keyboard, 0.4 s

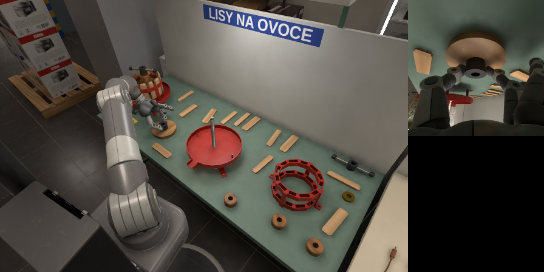R -300 879 1002, 49 87 -11, 22 0 97, 38, tips 0 -33 176, 30 116 164, 0 29 178, -30 116 164. Base. Camera 926, -5 70 71, 100 7 0

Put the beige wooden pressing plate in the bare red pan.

> d17 r41 s13 e1 x15 index 0 -9 6 middle 0 -1 -1 ring 0 -9 6
